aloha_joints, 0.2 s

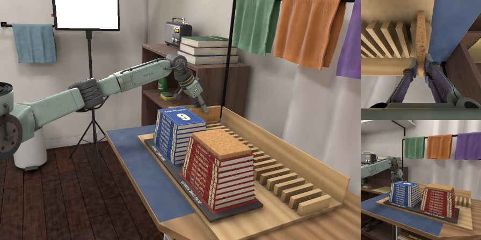R joints -49 88 67 50 -74 -70 2, 978 295 110, 58 0 -82, 0 100 0, 15. Torso joints 606. Base. Camera 339 -748 526, 42 83 -36, 90 -43 5
[-0.852, 1.533, 1.177, 0.867, -1.299, -1.227, 0.036, 0.12, 0.606, 0.000, 0.000, 0.000]

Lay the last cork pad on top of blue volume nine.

[-0.851, 1.533, 1.177, 0.867, -1.299, -1.227, 0.036, 0.04, 0.606, 0.000, 0.000, 0.000]
